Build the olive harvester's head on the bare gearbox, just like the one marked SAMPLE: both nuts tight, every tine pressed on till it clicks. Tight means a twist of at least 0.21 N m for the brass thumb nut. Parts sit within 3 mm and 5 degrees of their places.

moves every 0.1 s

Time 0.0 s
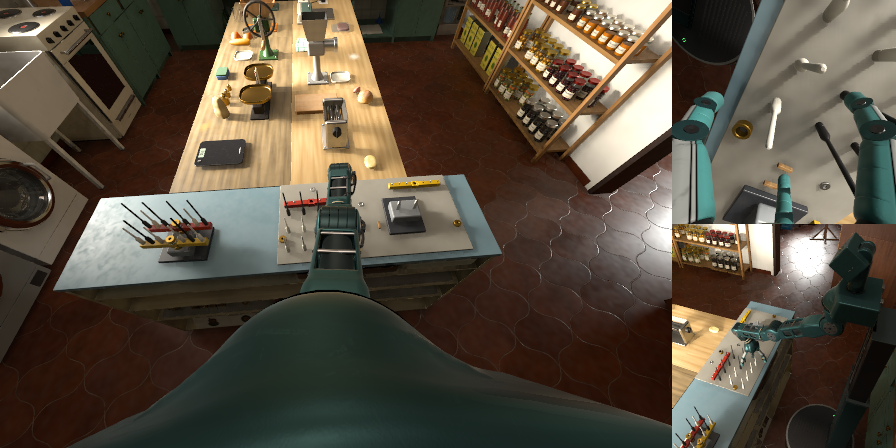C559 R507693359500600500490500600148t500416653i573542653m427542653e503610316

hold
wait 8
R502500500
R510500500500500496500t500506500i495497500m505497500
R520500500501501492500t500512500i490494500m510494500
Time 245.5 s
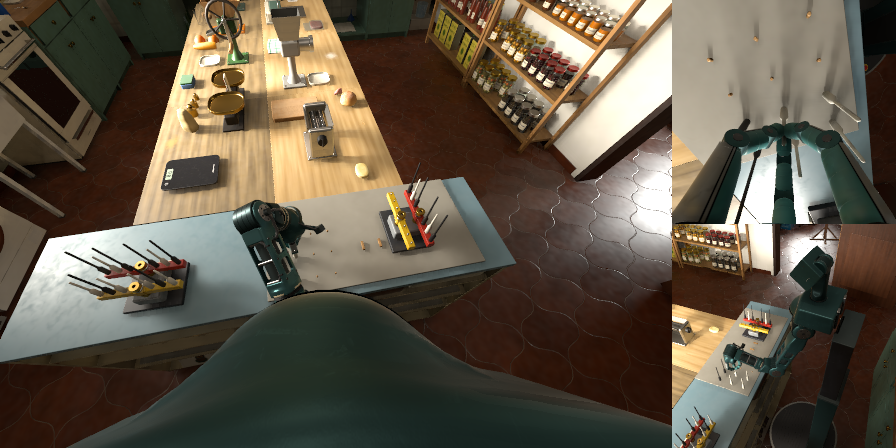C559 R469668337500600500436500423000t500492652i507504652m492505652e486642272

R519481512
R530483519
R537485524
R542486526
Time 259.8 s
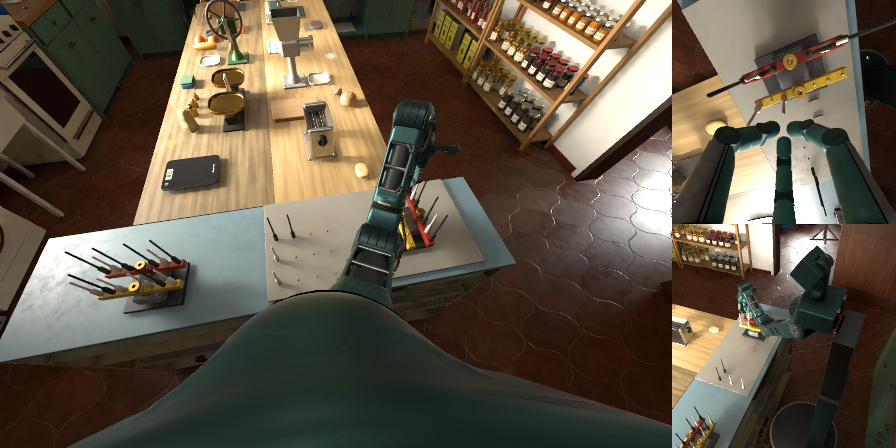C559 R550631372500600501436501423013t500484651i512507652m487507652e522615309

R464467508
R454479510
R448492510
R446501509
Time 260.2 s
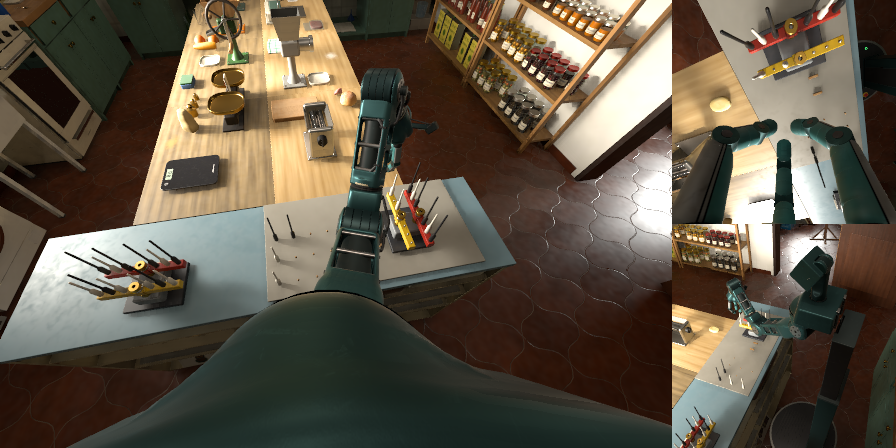C559 R532621376501600501436501423019t500482652i516509653m484509653e512609315

R446507506499500501500
R447508502
R447508497
R447507492
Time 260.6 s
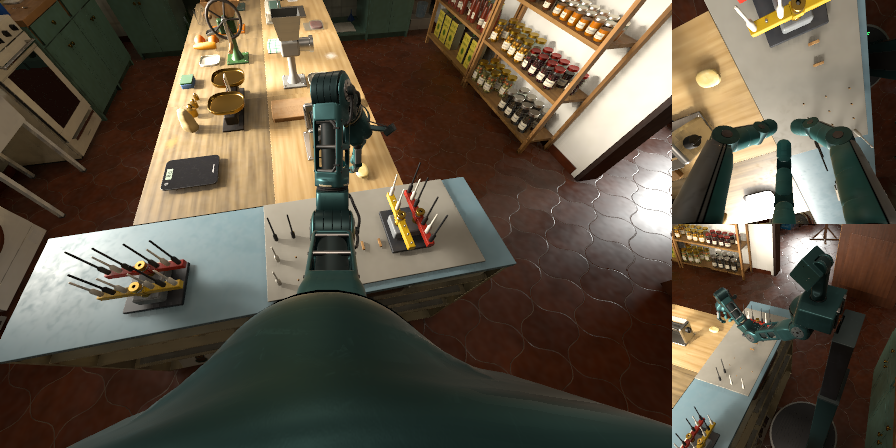C559 R508624377500600500436500423019t500482652i516509653m484509653e498611315

R448507486
R449508481
R451509477
R454511475
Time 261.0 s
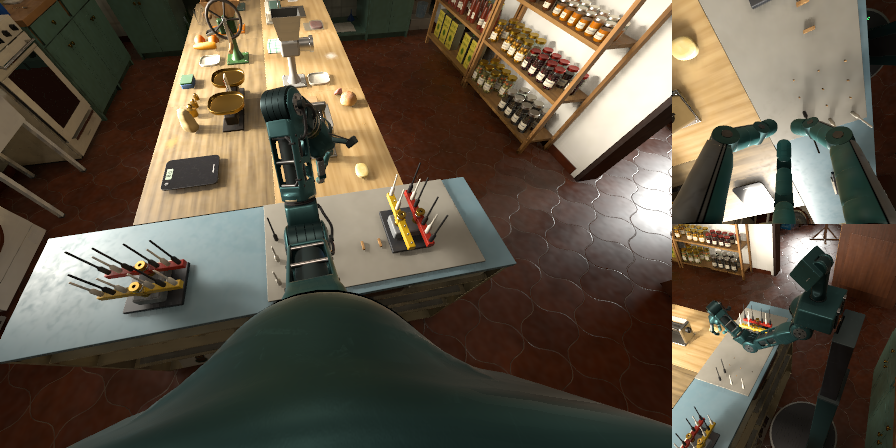C559 R486627369500600500436500423019t500482652i516509653m484509653e486616310

R457517474
R460525476
R467536480
R476544485
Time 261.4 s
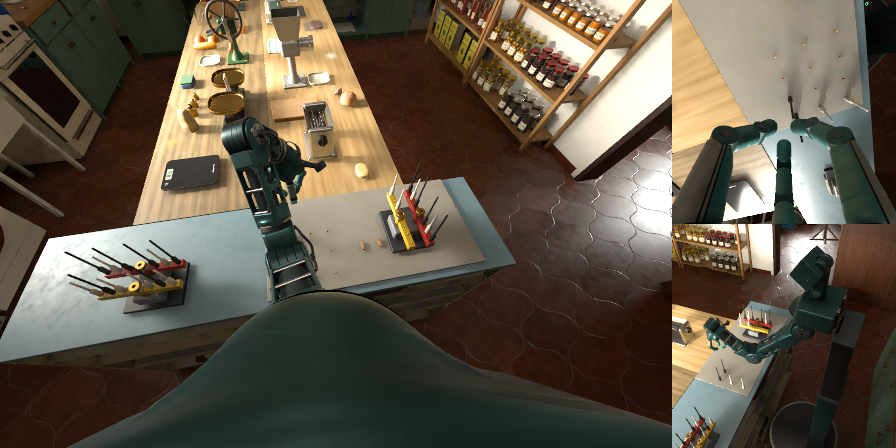C559 R469638359500600500436500423019t500482652i516509653m484509653e478624300

R486546491
R494542496
R498534499
R499525500
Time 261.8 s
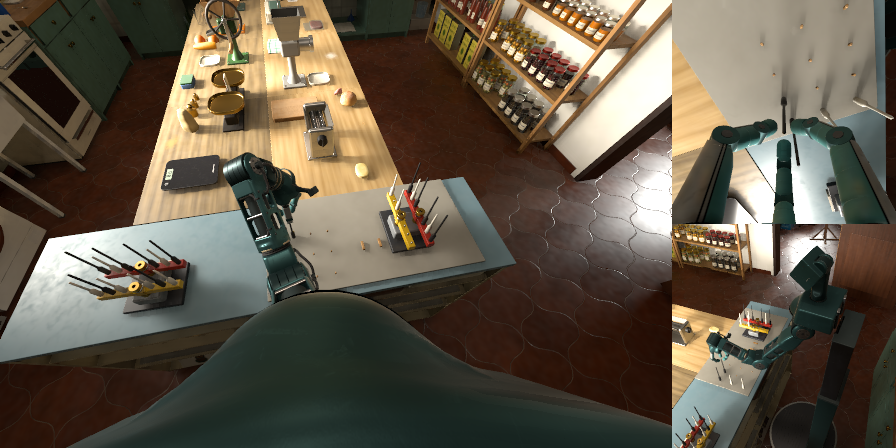C559 R465656356500600499436500423019t500482652i516509653m484509653e479630291

R500514500
R500506500
hold
hold
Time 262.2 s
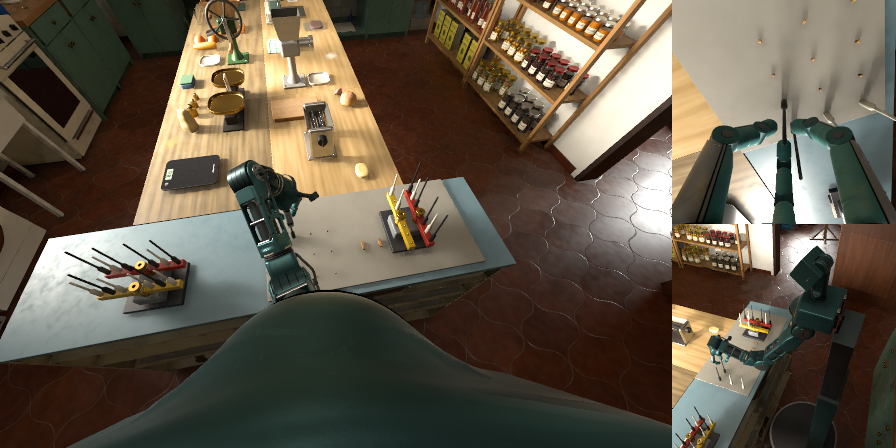C559 R465660356500600500436500423019t500482652i516509653m484509653e479632290

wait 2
R501500500t500503500i497498500m503498500
Rt500505500i495497500m505497500
Rt500505500
Rt500505500i495497500m505497500
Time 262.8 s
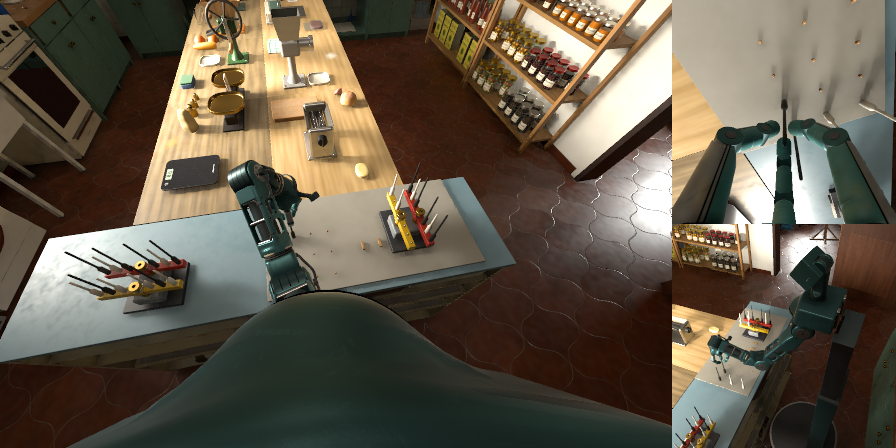C559 R465660356500600500436500423011t500486652i512507653m488507653e480632290

Rt500505500i495497500m505497500
Rt500505500i495497500m505497500
Rt500505500i495497500m505497500
Rt500501499i497498498m503499498
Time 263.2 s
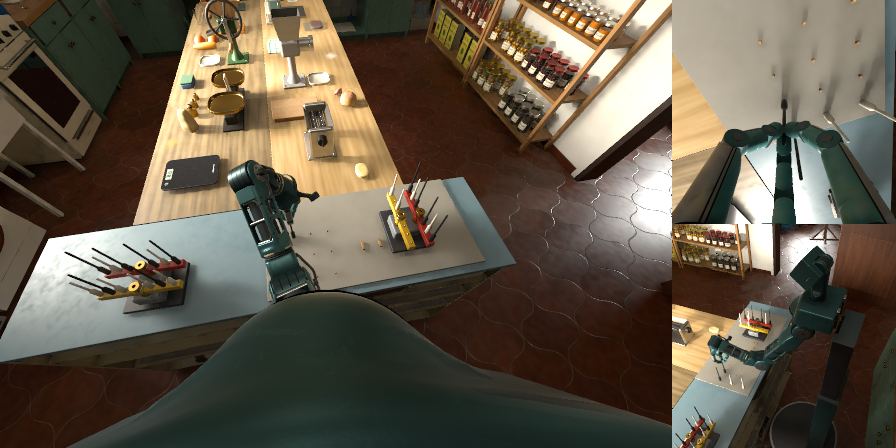C559 R465660357500600500436500423002t500491653i508505654m492505654e480632290

Rt500504497i493496495m507496495
Rt500507495i489494492m511494492
Rt500509495i488493492m512493492
Ri489494493m511494493
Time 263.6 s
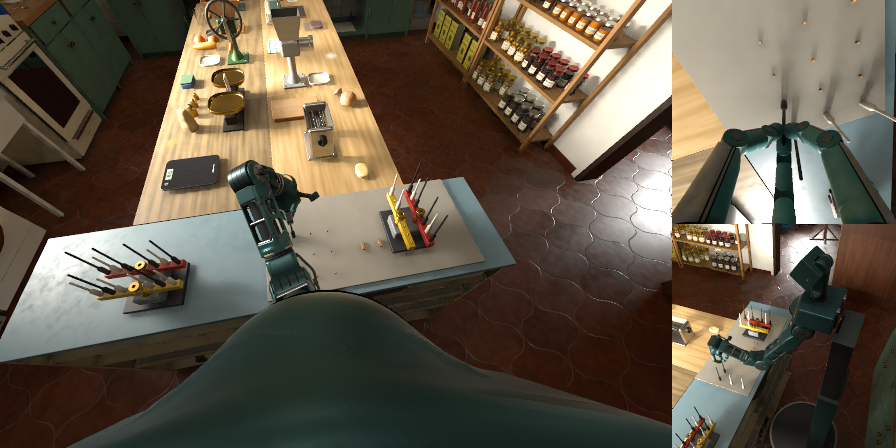C559 R465660356500600500436500423000t500491652i507504652m493504652e480632290

R500498500
R501491501
R505484502
R518481505
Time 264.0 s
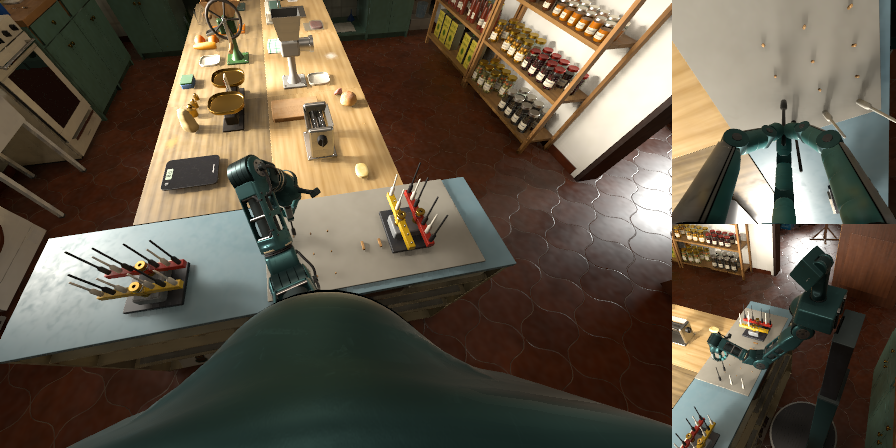C559 R467655357500600500436500423000t500491652i507504652m493504652e480631291

R532481508
R543482511
R549484513
R551486513
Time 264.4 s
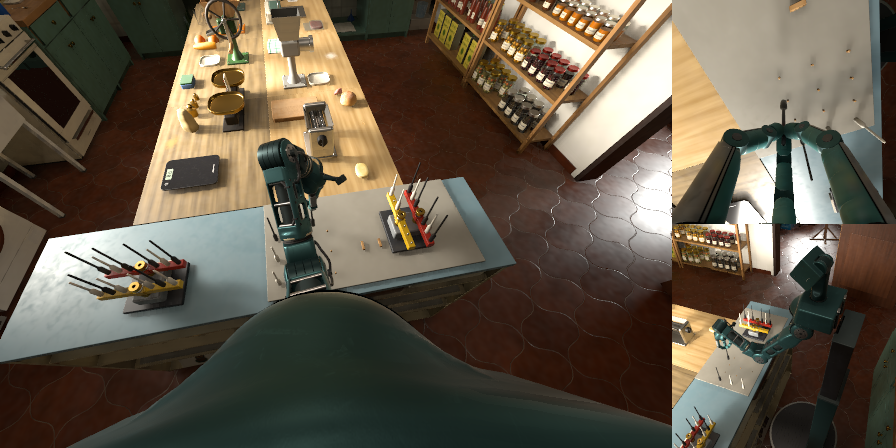C559 R486648362499600500436499423000t500491652i507504652m493504652e486629296

R551487513
R551487514
R551487514
R551487513
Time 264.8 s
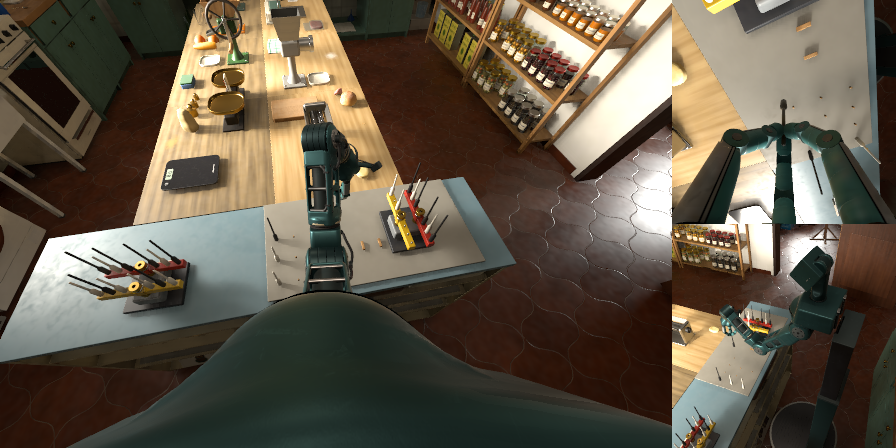C559 R508642368499600499436499423000t500491652i507504652m493504652e497626302

R551487513
R551487513
R550487513
R550487514501500499500
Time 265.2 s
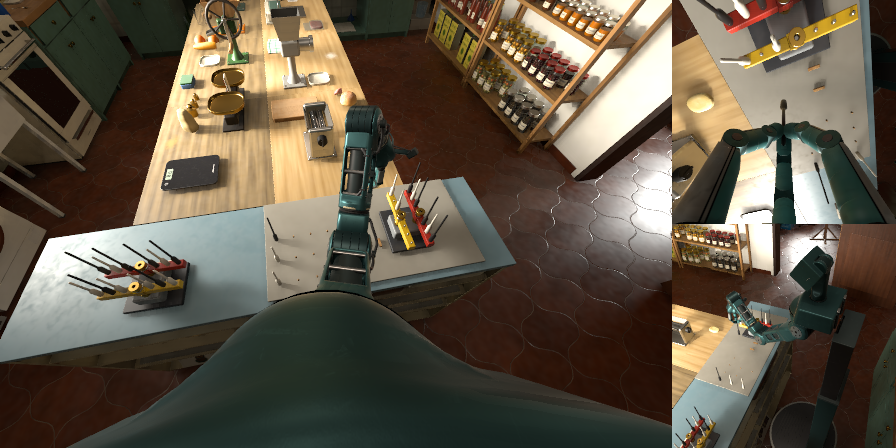C559 R530637374499600499436499423000t500491652i507504652m493504652e509620308

R550487513
R546488512
R540490510
R528495507
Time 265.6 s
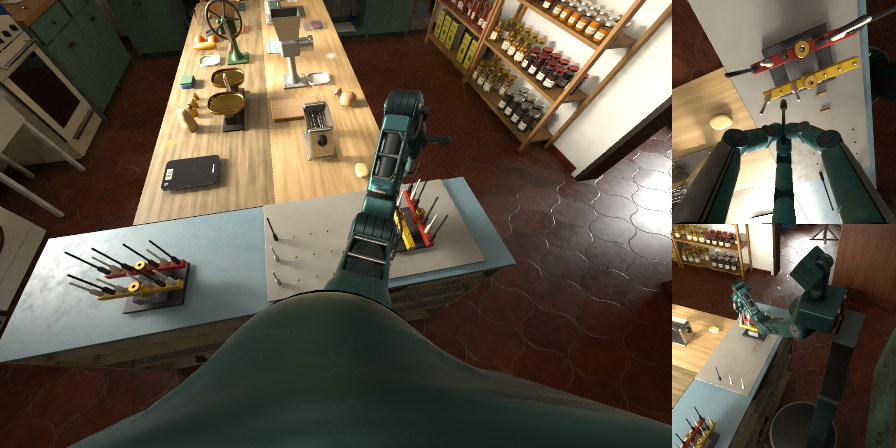C559 R549632379500600500436500423000t500491652i507504652m493504652e520611312

R517500504
R507502502
R501502501i490493494m510493494
hold
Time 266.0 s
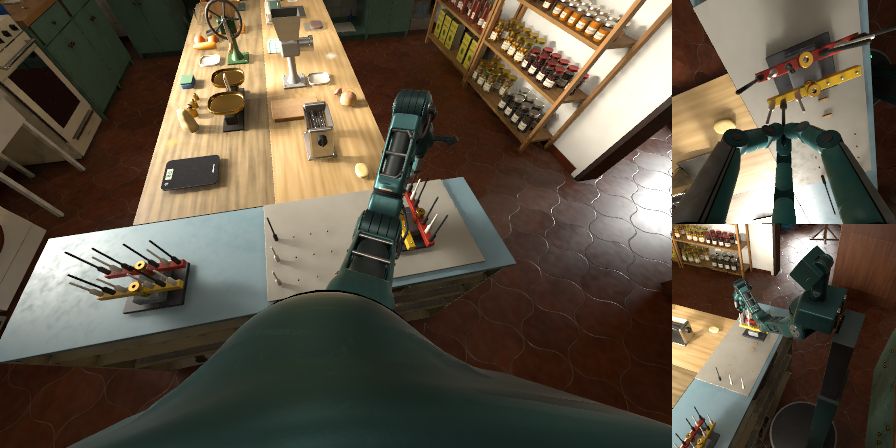C559 R552633379500600500436500423000t500491652i507504652m493504652e523610312

R500501500
hold
hold
R499504498i490493494m510493494
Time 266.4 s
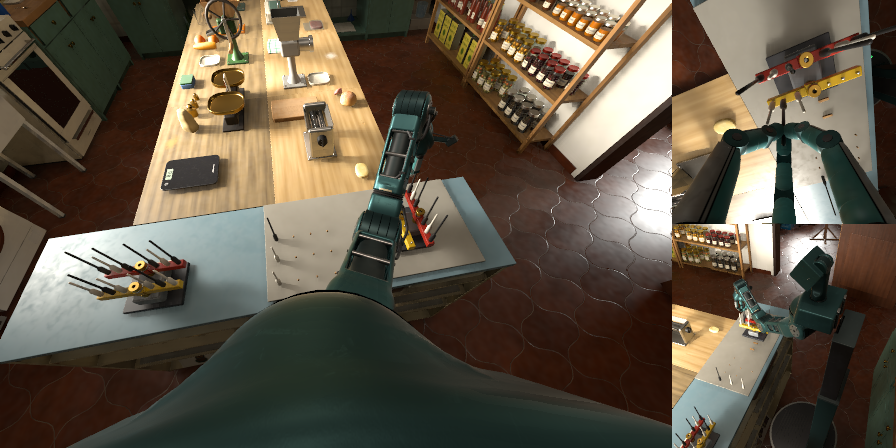C559 R552633379500600500436500423000t500491652i507504652m493504652e523610312

R499508497i490493494m510493494
R499507498i490493494m510493494
R500505500i490493494m510493494
R500505500i490493494m510493494
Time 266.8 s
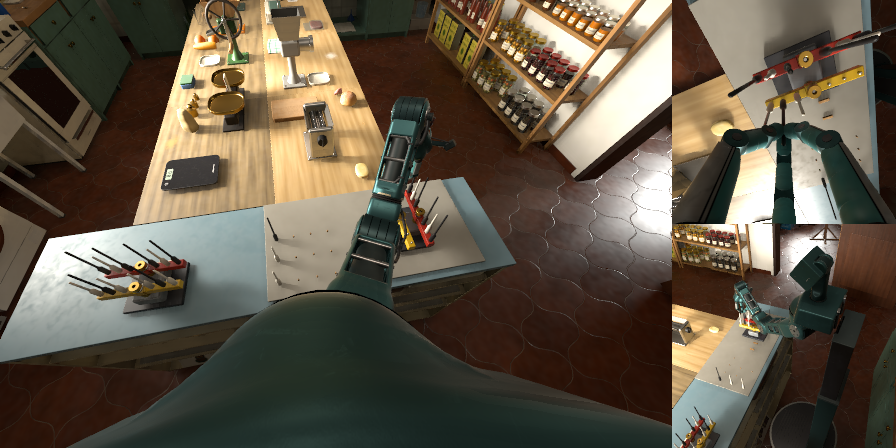C559 R552636379500600500436500423000t500491652i507504652m493504652e523612311

R500506500i490493494m510492494
R500506500i490493494m510492494
R500505500i490493494m510492494
R500504500i490493494m510492494
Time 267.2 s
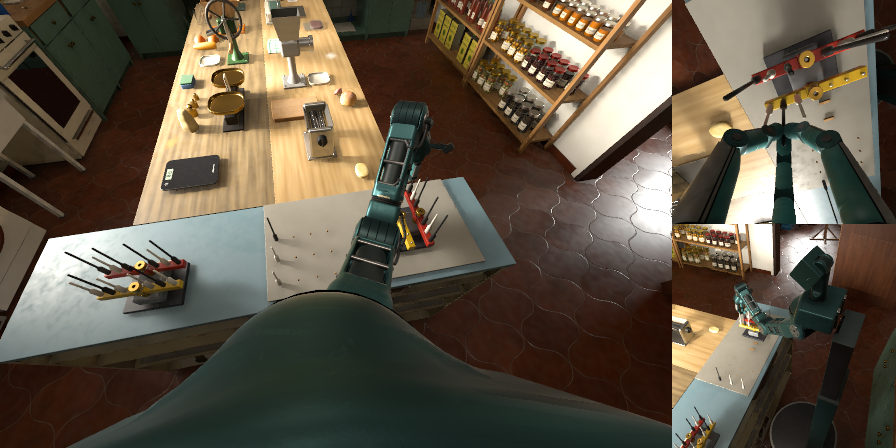C559 R552638379500600500436500423000t500491652i507504652m493504652e522613310

R500504500i490493494m510492494
Ri490493494m510492494
Ri490493494m510492494
Ri491493494m510492494
Ri491493494m510492494
Rt500506497i493494495m507494495
R500500500t500502499i498498499m503498499
R500497500t500499500i501500500m499500500
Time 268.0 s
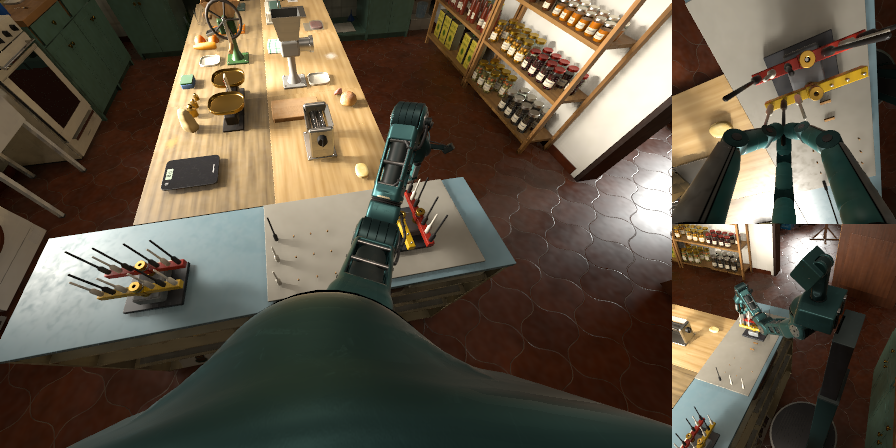C559 R552639379500600500436500423001t500491652i507504652m493504653e522613311

R500489500t500499500i501501500m499501500
R499479500t500498500i502501500m498501500
R497467499t500498499m498501499
R493459498t500494500i506503500m494503500
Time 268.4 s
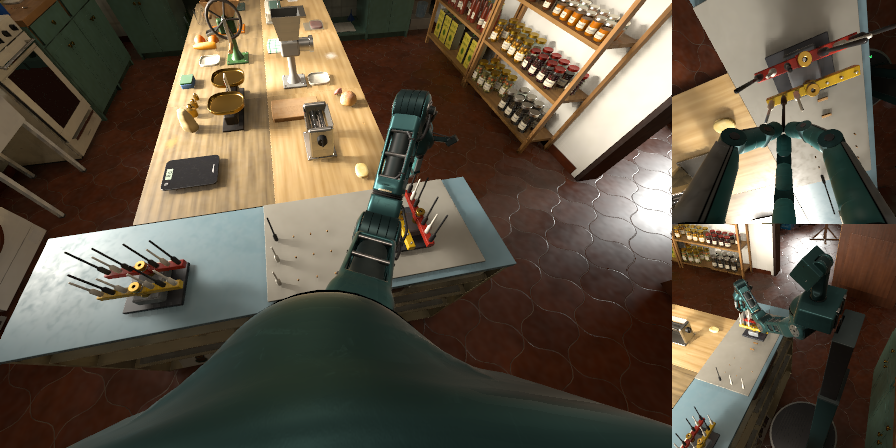C559 R551630379500600500436500423005t500488652i509505653m491505653e523610313

R483456498500499500500t500494500i507504500m493504500
R472459497
R460471496499499500500m497502500
R450485495499499500500t500499500
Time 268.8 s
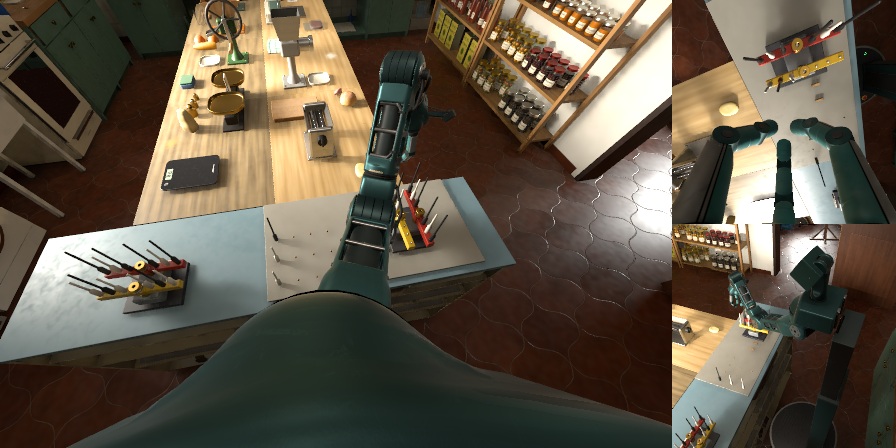C559 R540614377500600501437501422019t500483652i516509653m484509653e518603318

R446498494
R446506493500499500500
R447510491500498500500
R448512488501498500500
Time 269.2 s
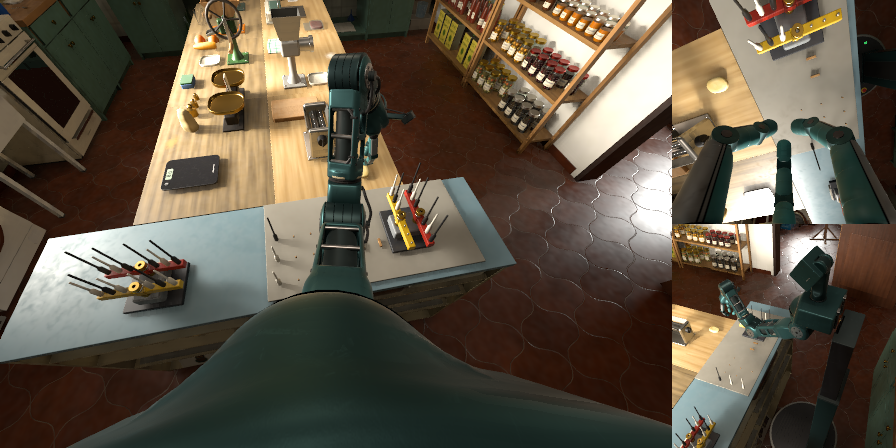C559 R517615374501600501439501421020t500482652i516509653m484509653e504608317

R449513485502498500500
R449512482503497499500
R450512478505497499500
R452513474506497499500
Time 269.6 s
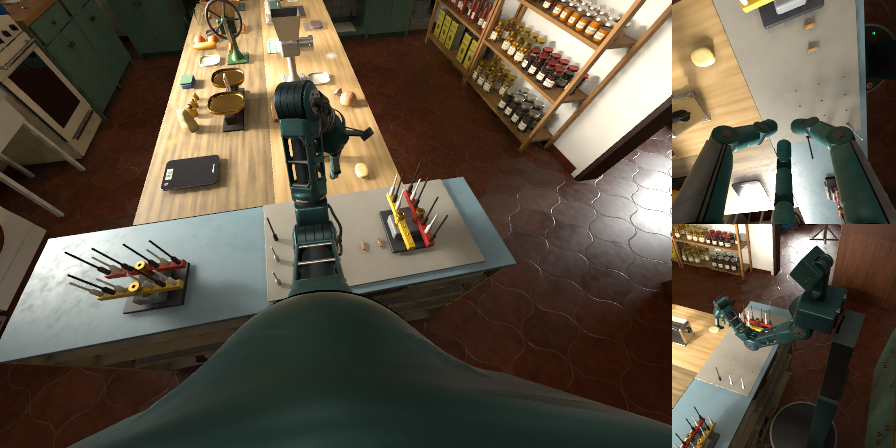C559 R495620367502600507442507419020t500482652i516509653m484509653e490617310

R455513471506496499500
R457513468505496499500
R459513466504497499500
R461515465503497500500
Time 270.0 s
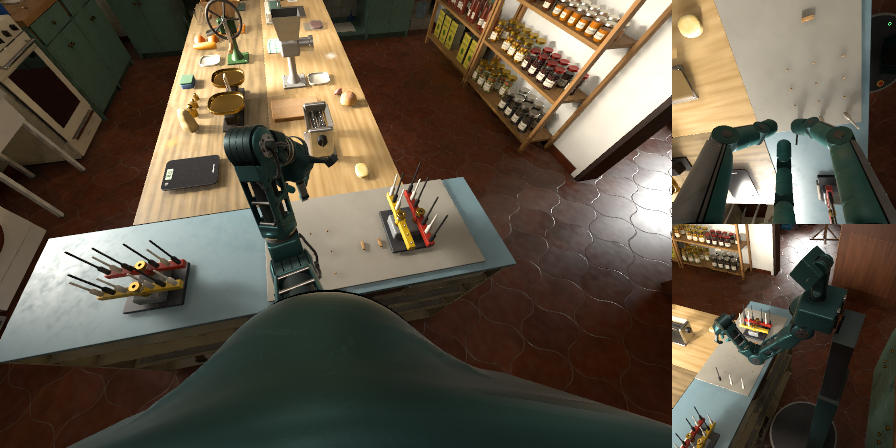C559 R476626353503599516446515417020t500482652i516509653m484509653e479627297

R463520466501497501500
R466526469
R471534473498498502500
R475541477496499502500
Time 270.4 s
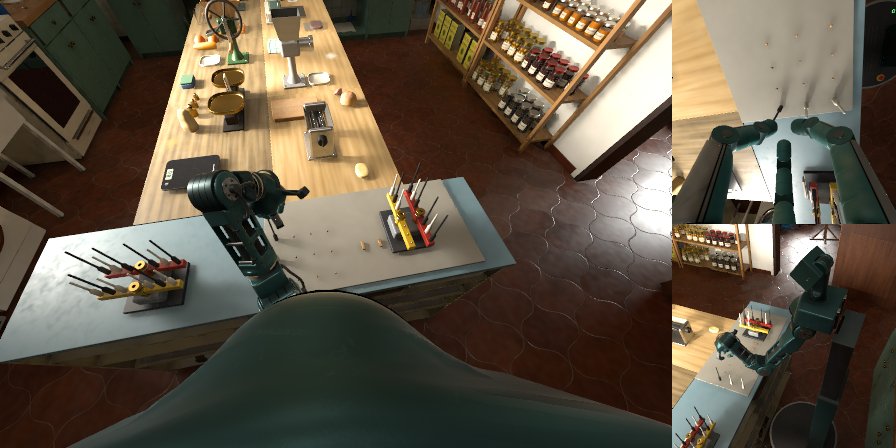C559 R461637340501599517449515415020t500482652i516509653m484509653e475635282

R482547484492501502500
R487550490489503502500
R493549495489503501500
R497545497492503500500
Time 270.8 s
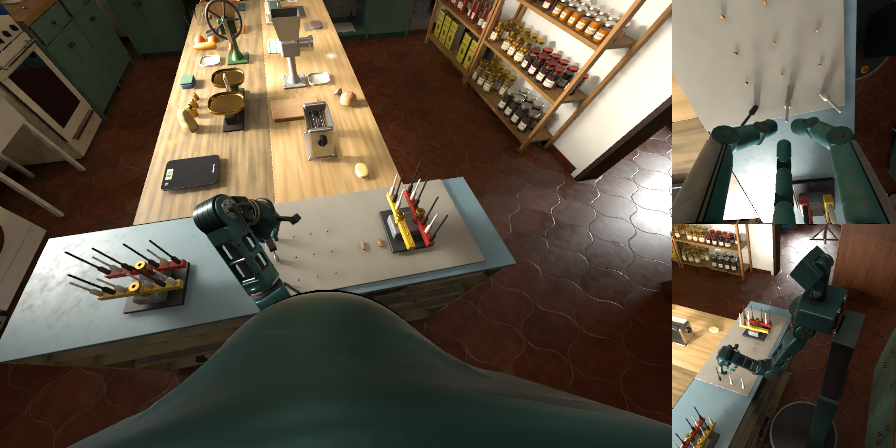C559 R455658334500600503446502416020t500482652i516509653m484509653e478639275

R499534499
R500524499
R500513500
R500506500
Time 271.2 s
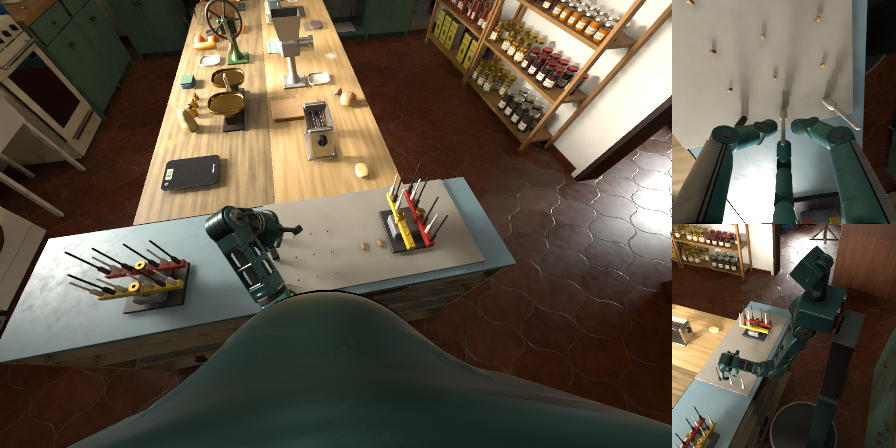C559 R455669334500600500445500417020t500482652i516509653m484509653e481641272

hold
hold
hold
hold
R500500501t500504501i495497500m505497500
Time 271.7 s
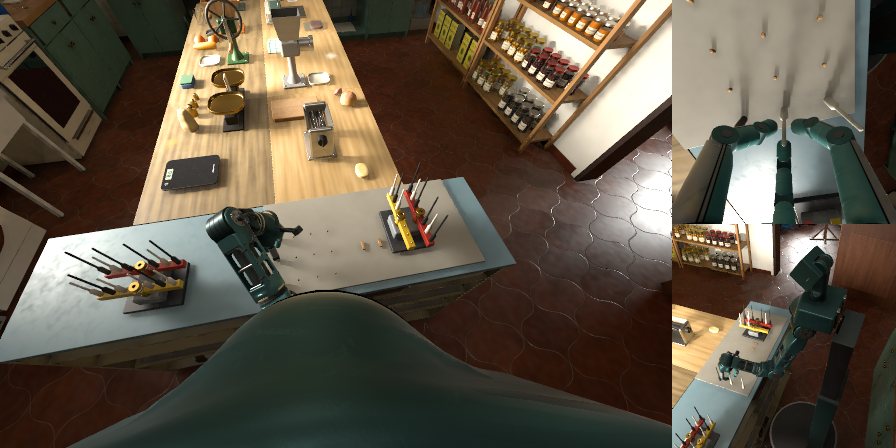C559 R455670334500600500445500417020t500482652i516509653m484509653e481641272

hold
R499500501t500505500i495497500
Rt500506500i495497500m505497500
Rt500506500i495497500m505497500
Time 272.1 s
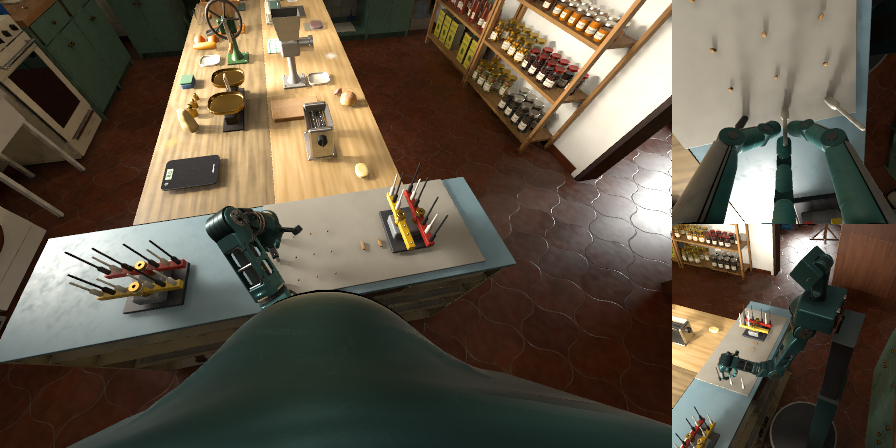C559 R454670334500600500445500417008t500487653i511506653m489506653e480640272

Rt500505500i495497500m505497500
Rt500506499i494497499m506497499
Rt500503498i495497497m505497497
Rt500506496i491495494m509495494
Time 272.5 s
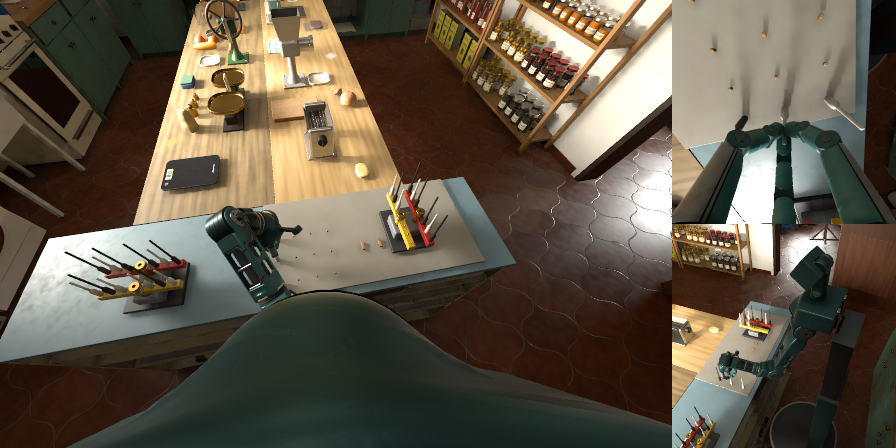C559 R454670334500600500445500417001t500492653i508505654m492505654e480640272

Rt500508494i487493491m512493491
Ri488493492
Rt500508496m511494493
R501498500i489494493
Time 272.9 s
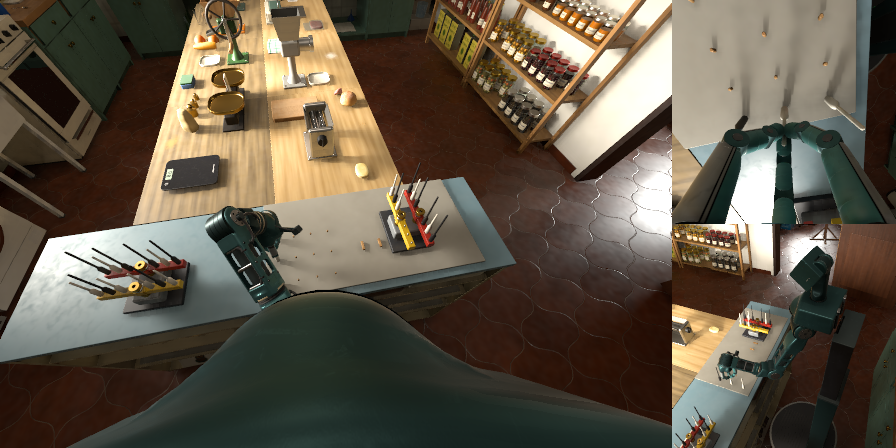C559 R454670334500600500445500417000t500492652i507504653m492504652e480640272

R502491501
R506483502500501501500
R519481504
R534483506500501500500
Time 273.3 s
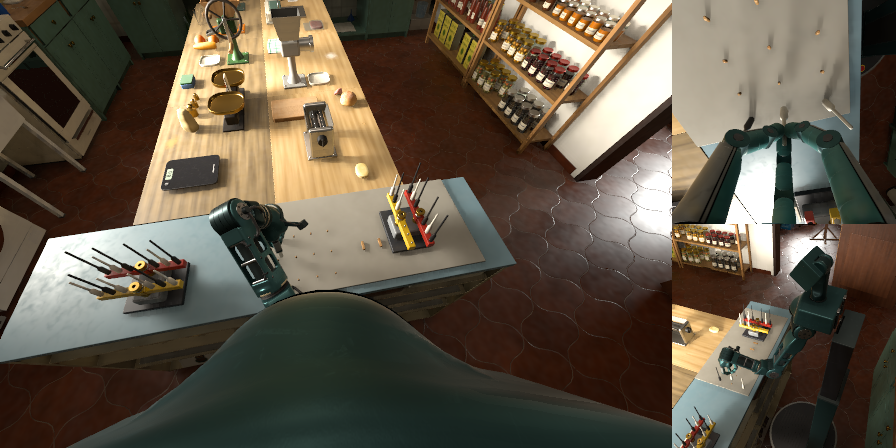C559 R460663335499600500444500417000t500492652i508504653m492504652e481640274

R545485508500502499500
R551486509500503500500
R553488510500503500500
R553488511500503499500
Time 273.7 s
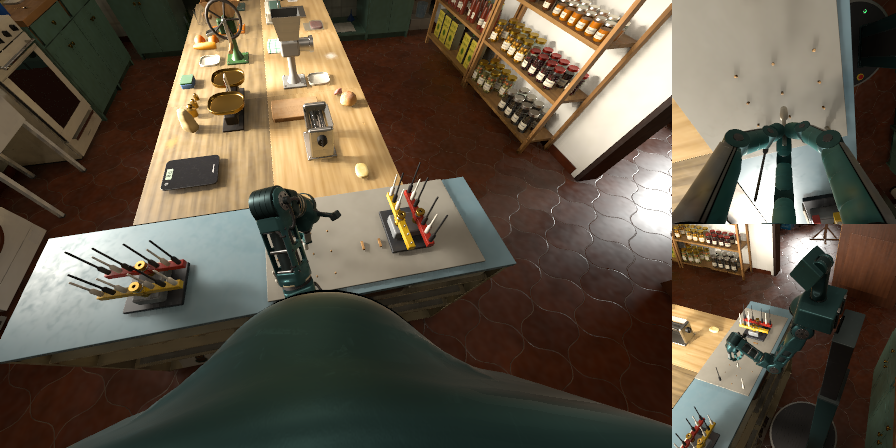C559 R482657340499600500441500420000t500492652i508504652m492504652e488641276

R553489511500504499500
R553489511500504499500
R553489510500504499500
R553488510500504500500
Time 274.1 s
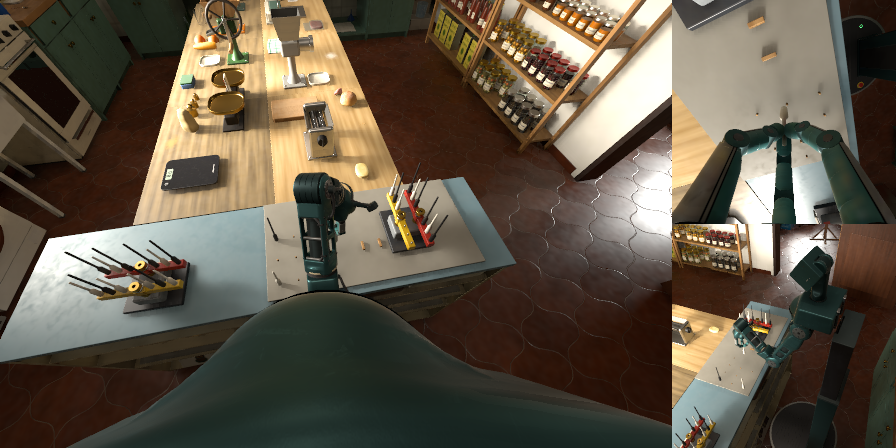C559 R505653344499600500436500423000t500492652i507504652m492504652e497639281

R553488510500504500500
R553489510500503499500
R553489511500503499500
R553489511500504499500
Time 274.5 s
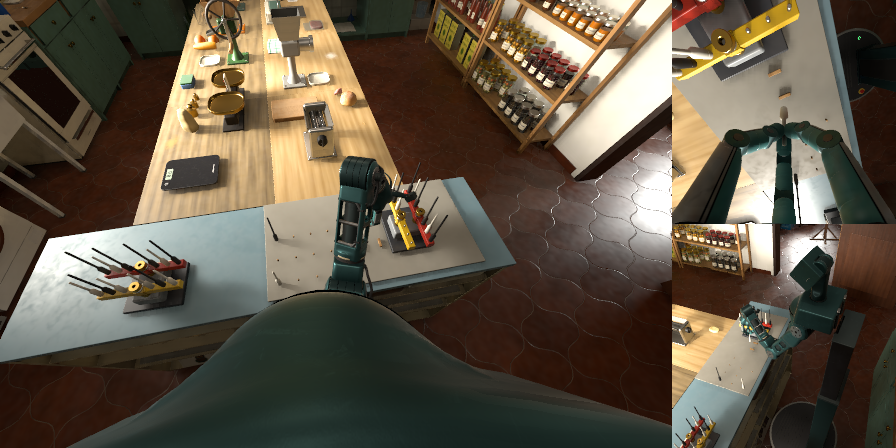C559 R528648349499600499432499427000t500492652i507504652m492504652e507636288

R553489510500504500500
R553489510501503500500
R549489509501502499500
R542491508500502499500
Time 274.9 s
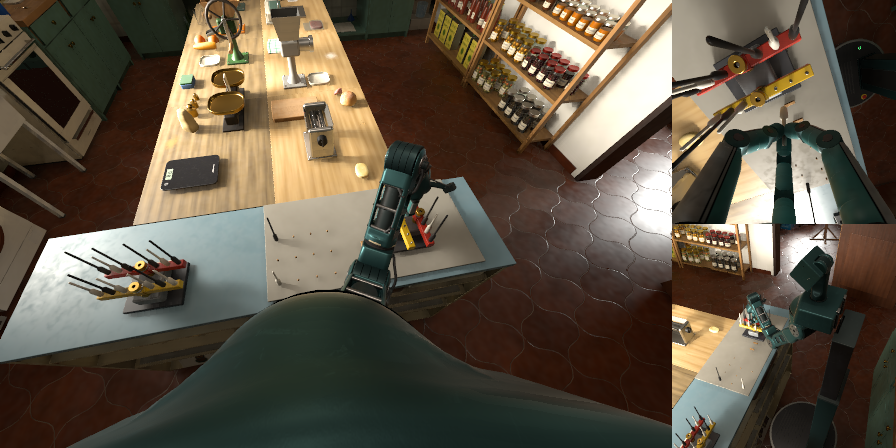C559 R550643353499600500429499429000t500492652i507504652m492504652e519630294

R529496506
R518501503
R508503501
R502503500
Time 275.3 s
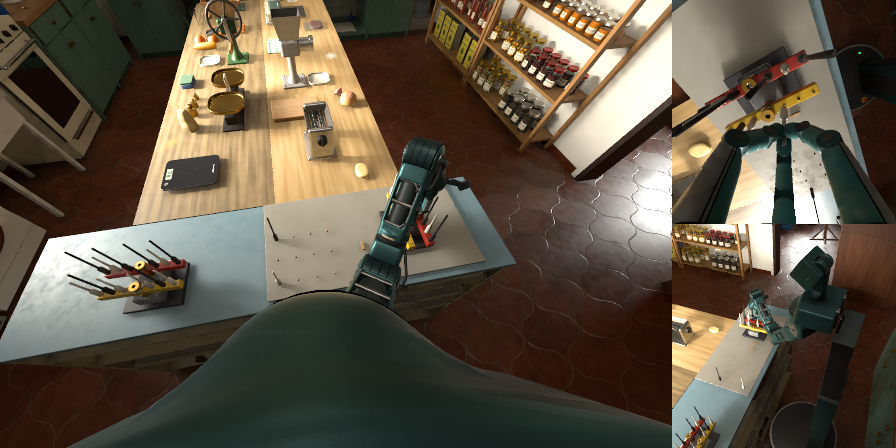C559 R557643354499600499429499430000t500492652i507504652m492504652e524627296

hold
hold
hold
R500503499
R501505499
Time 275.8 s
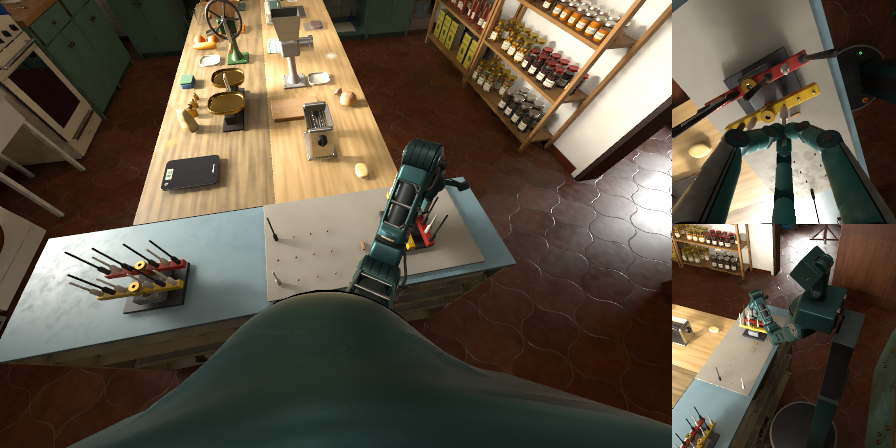C559 R557644354500600500429500430000t500492652i507504652m492504652e523628295

R501505499
R501504499
R500505500
R500506500
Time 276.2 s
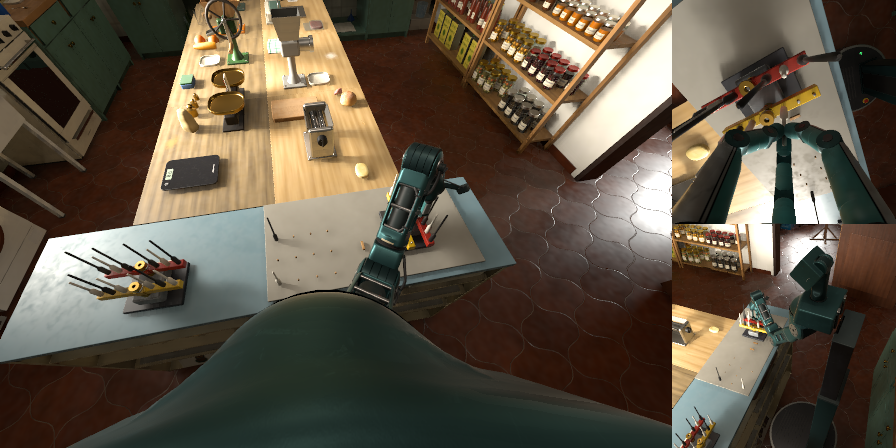C559 R557646354500600500429500430000t500492652i507504652m492504652e523629294

R500506500
R500506500
R500505500
R500503500
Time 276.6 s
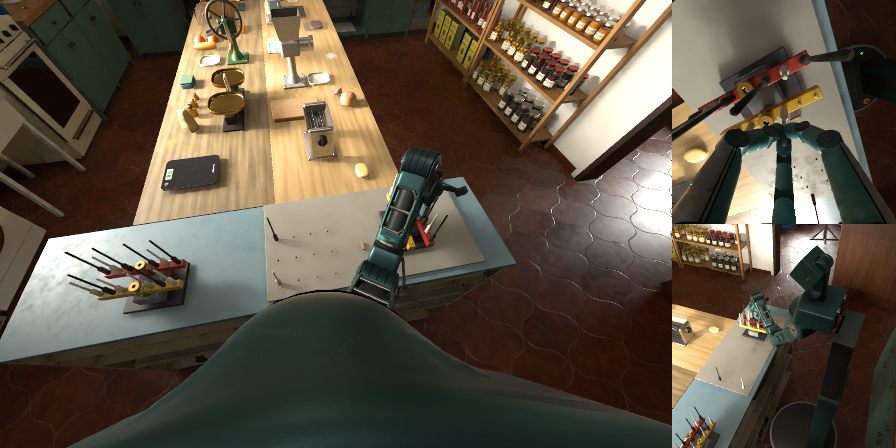C559 R557649354500600500429500430000t500492652i507504652m492504652e523629293

hold
R500502500
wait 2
R500500500t500504498i494497497m506496497
R500497500t500501500i499500500m501500500
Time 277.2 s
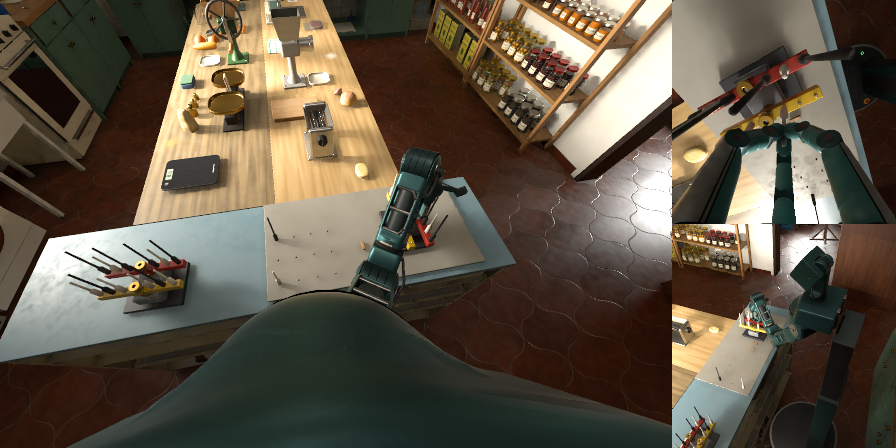C559 R557649354500600500429500430001t500492652i507504652m492505653e523629293

R500488500t500499500i501501500m499500500
R499478500t500498500i501501500m499501500
R496467500501499500500t500498499i502501499m499501499
R489460499501498500500t500497499i502501499m498501499
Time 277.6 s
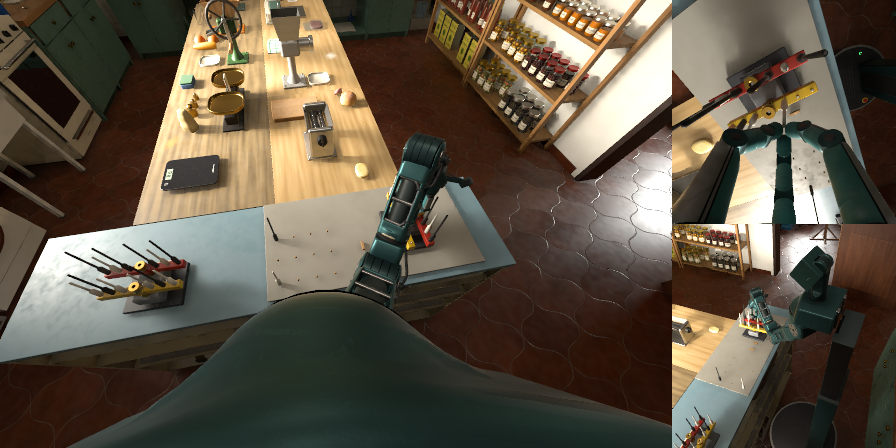C559 R556638354500600501429500429005t500489652i509505652m491505653e524626296

R474463498501497499500t500493500i507504500m494504500
R459470498502496498500t500493500
R450482497503494498500
R445493496504494498500
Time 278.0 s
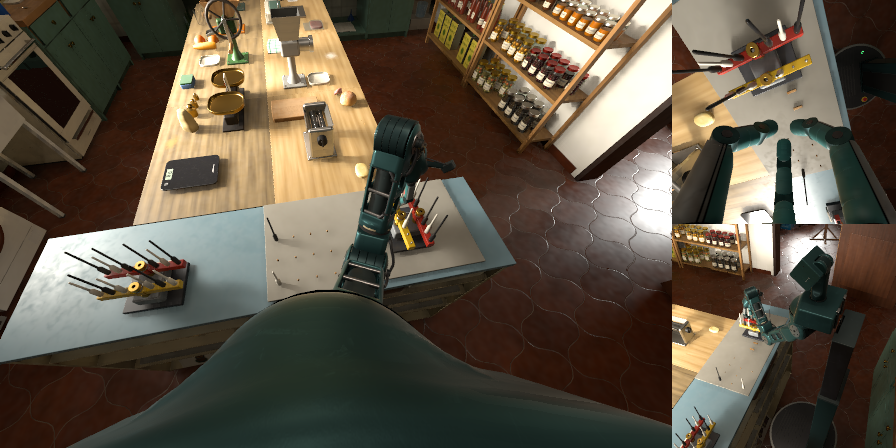C559 R538627353503600505434506425018t500482652i515509653m485509653e517624301

R443500495504494498500t500499501
R444504494504493498500
R446506492504492498500
R446506489504492499500
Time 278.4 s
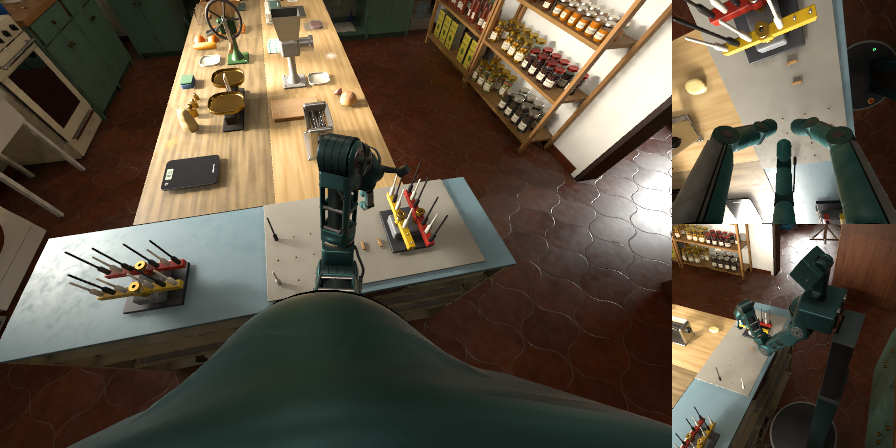C559 R514629350506599513443514419019t500482653i516509653m485509653e503630297

R447506484503493499500
R448506481503493499500
R450506477504492499500
R451506473505492499500
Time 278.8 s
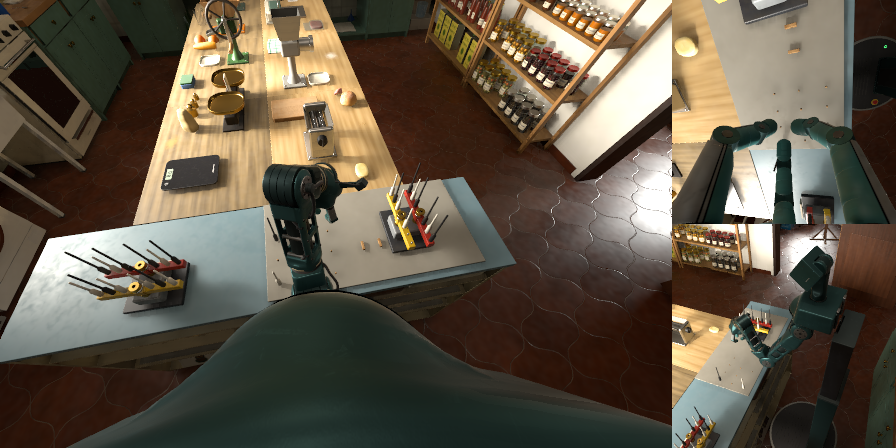C559 R492631341506598519453520414019t500482653i516509653m485509653e490636287

R454506470504492500500
R456507468502492500500
R458510467501492501500
R459515467500493502500
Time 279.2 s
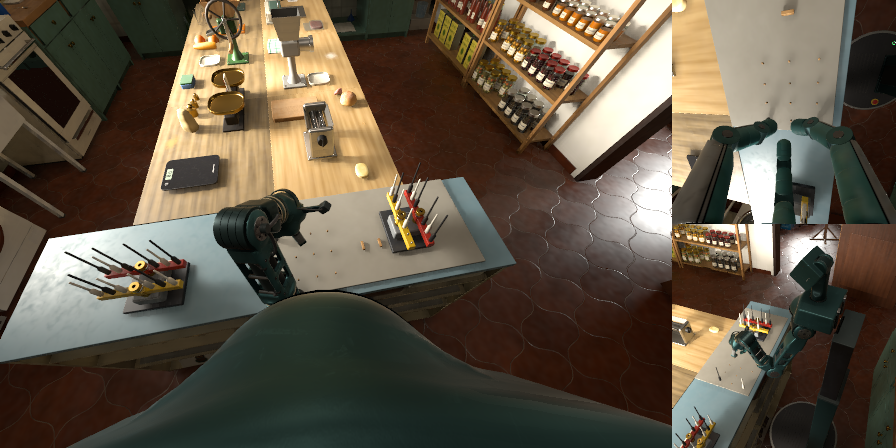C559 R473635327503597524463524410019t500482653i516509653m485509653e483640274

R463524470498493502500
R468533473495494502500
R475542480489496503500
R482547487485499502500
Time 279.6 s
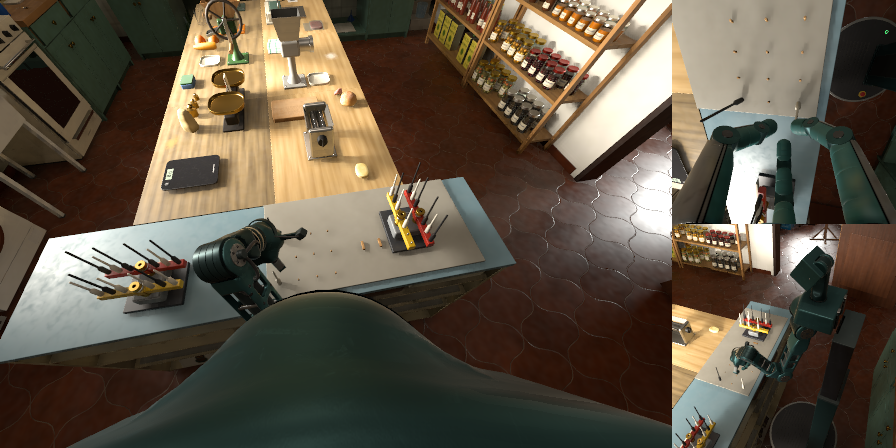C559 R460650317499599514469513406019t500482653i516509653m485509653e485644262

R489548494486501500500
R495545498489501499500
R498535499494501500500
R500524499
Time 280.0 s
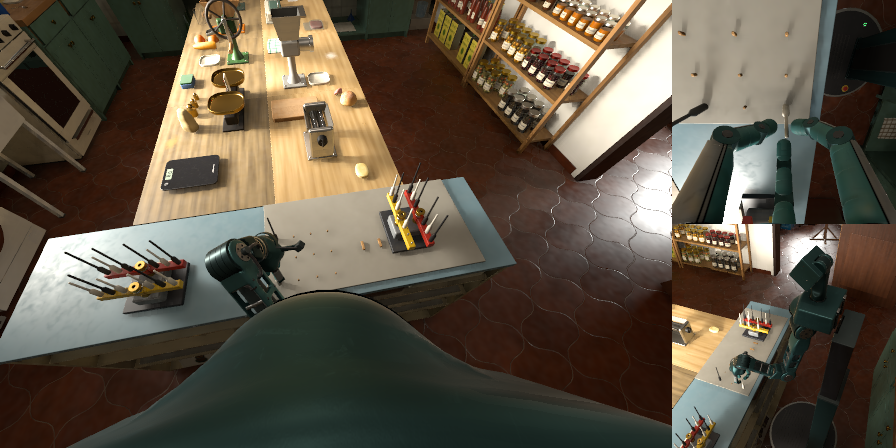C559 R458668315501600500468500405019t500482653i516509653m485509653e489646258

R500513499
R500506500
hold
hold
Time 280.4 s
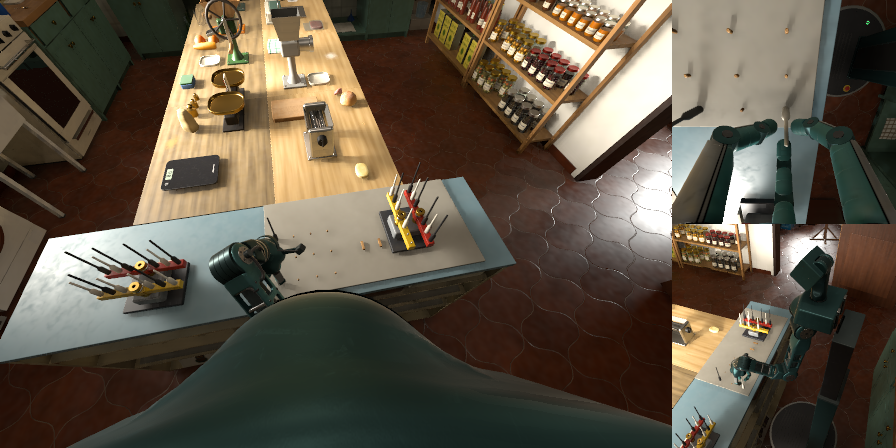C559 R458670315500600501468501405019t500482653i516509653m485509653e491646256

hold
hold
R501499499t500504500i497498500m503498500
R501499499499499500500t500506500i495497500m505497500
hold
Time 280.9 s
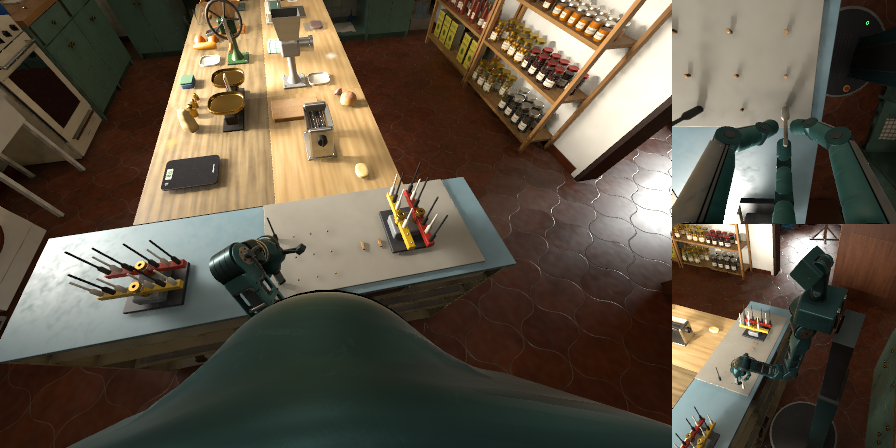C559 R458670315500600500468500405014t500485653i514508653m486508653e491646256

Rt500506500i495497500m505497500
Rt500506500i495497500m505497500
Rt500506500i495497500m505497500
Rt500506499i495497499m506497499
